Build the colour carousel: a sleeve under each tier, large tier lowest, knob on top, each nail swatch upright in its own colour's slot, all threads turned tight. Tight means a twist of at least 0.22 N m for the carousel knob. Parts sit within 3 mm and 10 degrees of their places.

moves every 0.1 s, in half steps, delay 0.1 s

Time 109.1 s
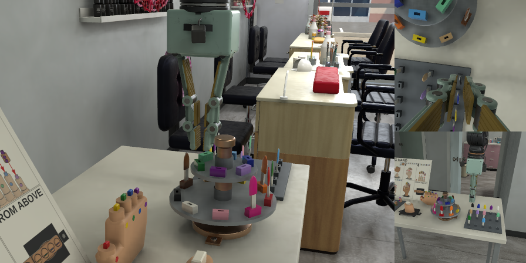C516 R504566466500600499404500526013e567392423

hold
R500522500
R501542499
R499540499
R499516499500500500487
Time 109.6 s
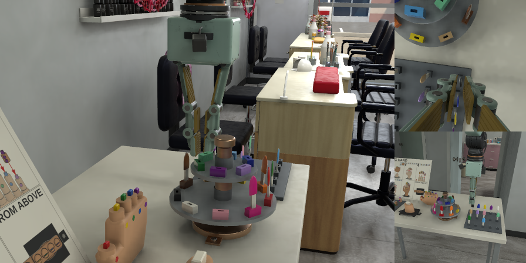C516 R504571466500600500403500526013e565394424

hold
R500502500
hold
hold
hold
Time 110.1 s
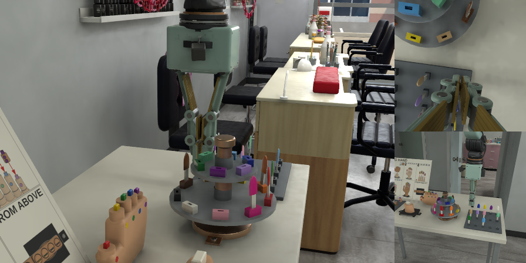C516 R504573465500600500403500526002e564395424

R500496500
R500470500500506500500
R500442500500514500500
R500430494500538500500
R497440489499564499500
R495448479499578499500
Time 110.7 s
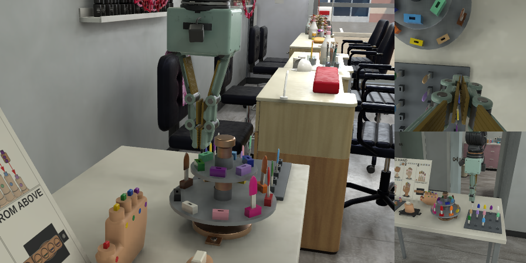C516 R504564465499600501408499538002e568390421

R492450470499578499500
R489456462499576499500
R489462456499578499500
R489468454499578499500
R488470449497578500500
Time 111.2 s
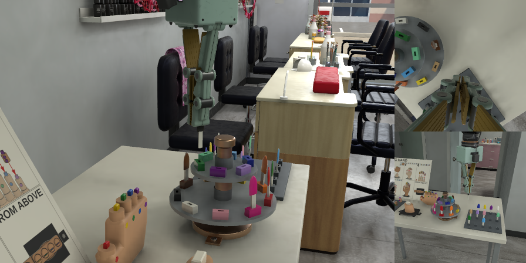C516 R502551457500600501454499589002e572383413

R486474448497578500500
R486478448497578500500
R486482448500576500500
R486486448500576500500
R486492445497574500500
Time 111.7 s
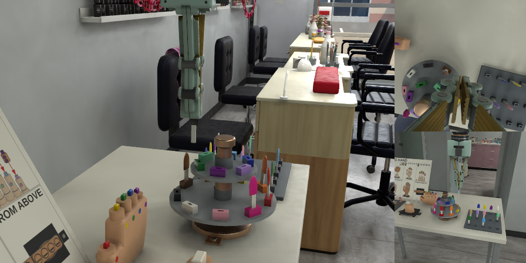C516 R498545444500600501523499597002e574379403

R486496445497574500500
R487506447497576500500
R487518449499578501500
R489534459499578501500
R491544469499576501500
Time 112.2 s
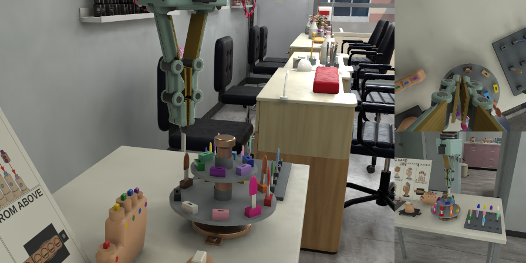C516 R495545430500600501579499561002e572378396

R495548482499568501500
R497542492499556501500
R500528497499536501500
R500518500499518501500
hold
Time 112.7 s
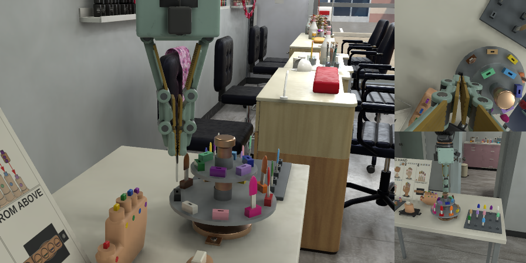C516 R494556426500600500599499511002e565382396

hold
hold
R500506500
R501514499
R501520499
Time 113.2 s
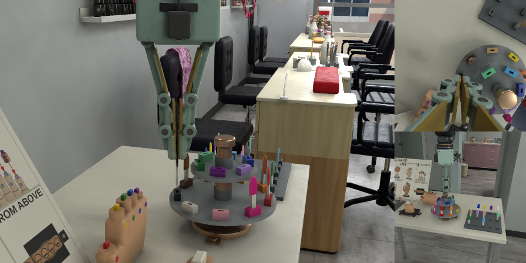C516 R494557426500600500600500508002e565383397

R500518500
R500518500
R500518500
R500514500
hold
